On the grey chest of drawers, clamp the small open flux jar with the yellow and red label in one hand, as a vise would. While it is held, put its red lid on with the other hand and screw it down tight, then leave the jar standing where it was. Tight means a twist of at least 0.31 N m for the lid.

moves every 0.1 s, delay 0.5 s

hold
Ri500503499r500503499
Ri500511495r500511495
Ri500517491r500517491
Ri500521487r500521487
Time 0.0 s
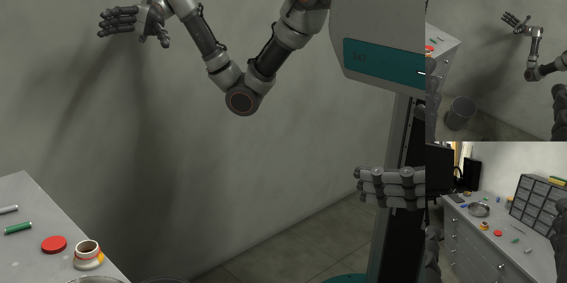C526 R454565533487507401405472511126t500425645i523574647m500574647r477574647e522622585 L561573398432507573564459565126t500576645i523426647m500426647r477426647e665609390

Ri500517489r500517489
Ri500511492r500511492
Ri500507494r500507494
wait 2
B500499505
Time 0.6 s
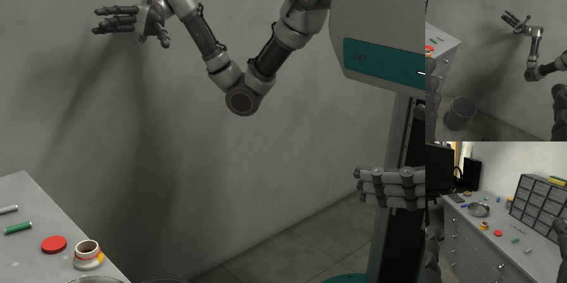C526 R454565533487507401405472511126t500425645i523593637m500574647r477593637e522622585 L561573398432507573564459565126t500576645i523426647m500426647r477426647e665609390

B500497517
B500494534
B500491549
B499488560
B498487565
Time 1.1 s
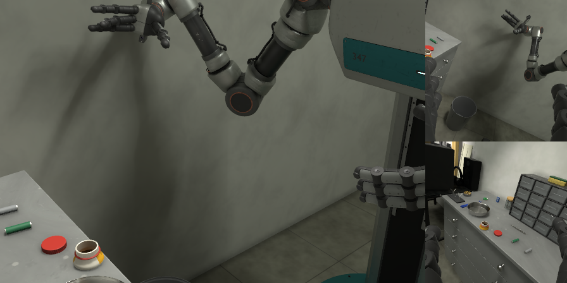C526 R454565533487507401405472511126t500424645i523602629m500574647r477602629e522622585 L561573398432507573564459565126t500576645i523426647m500426647r477426647e665609390

B498487567
B498488563
B498490555
B498492543
B498495528
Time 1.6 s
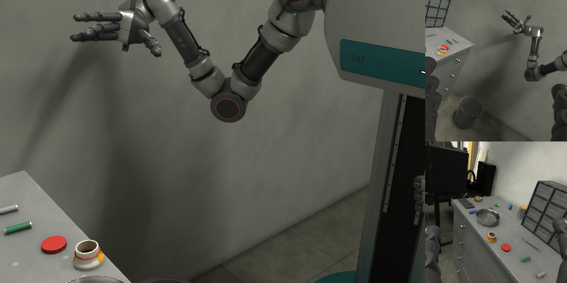C526 R450565509504507400404472495126t500424645i523602629m500574647r477602629e511622574 L578573394420507560553459575126t500576645i523426647m500426647r477426647e680609401

B499498512
hold
hold
hold
hold
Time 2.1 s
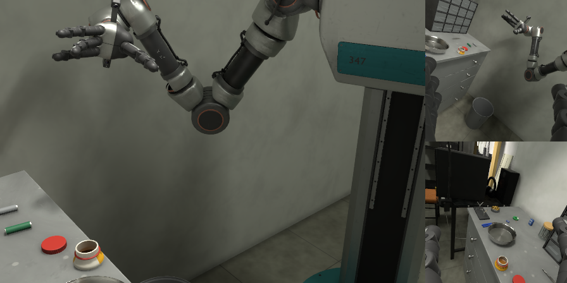C526 R452565480524507403407472475126t500424645i523602629m500574647r477602629e497622555 L601573394410507542536459584126t500576645i523426647m500426647r477426647e700609423

hold
Le513489497
Le524477494
Le527472493
Le525472493
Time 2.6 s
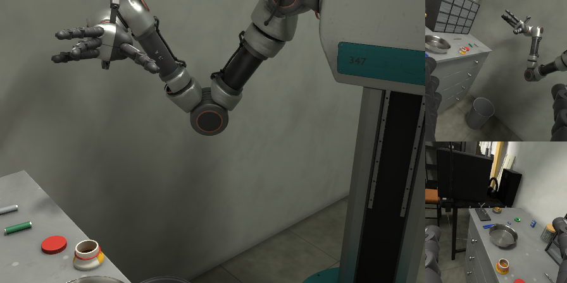C526 R452565479525507403408472474126t500424645i523602629m500574647r477602629e496622553 L602573394409507542536459584126t500576645i523426647m500426647r477426647e702609425

Rt500501500m500499500 Lt500499500i500501500m500501500r500501500e522472493
R498504497501502499500t500507500m500494500 L491503502499497500500t500493500i500507500m500507500r500507500
R497509492502504498500t500512500m500488500 L480508505496494499500t500488500i500512500m500512500r500512500
R496514487503506498500t500511500m500489500 L468513508494491499500t500489500i500511500m500511500r500511500
R494517484504508497500t500509499m500490499 L459517511493487499500t500491500i500511500m500511500r500511500
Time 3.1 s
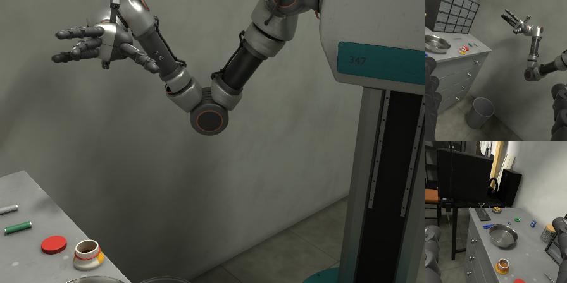C526 R452565479525507403408472474126t500424645i523602629m500574647r477602629e496622553 L602573394409507542536459584126t500576645i523426647m500426647r477426647e710601423

R494521482505509496500t500507499m500490499 L457516511491485501500t500493500i500511500m500511500r500511500
R494522481505510496500t500506500m500489500 L460512509490485503500t500494500i500511500m500511500r500511500
R495522481506511496500t500506500m500488500 L465508507491485505500t500494500i500511500m500511500r500511500
R496522481506511496500t500507500m500487500e514508490 L470504505491484507500t500493500i500511500m500511500r500511500
R496522482506511495500t500508500m500488500 L475500503491485509500t500492499i500504500m500504500r500504500
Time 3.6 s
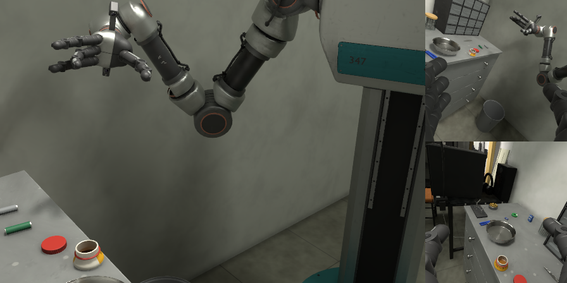C526 R451570474518510402405475480108t500436645i523602629m500561647r477602629e498623552 L591577396406511532526465590109t500564645i523438647m500438647r477438647e713597421

R497520483505511495500t500509500m500495500 L479497501491486510500t500491499i500504500m500504500r500504500
R498520484506511496500t500509500m500496500 L482495499492487510500t500490500
R498519485506511496500t500509500 L486493498492487511500t500498500i500503500m500503500r500503500
R499519485506511496500t500509500 L489492497492487512500t500501500i500500499m500500499r500500499e487514509
R500519486505511496500t500502500i500499501m500491499r500499501 L491492496493488512500t500497500i500501500m500501500r500501500e490505499
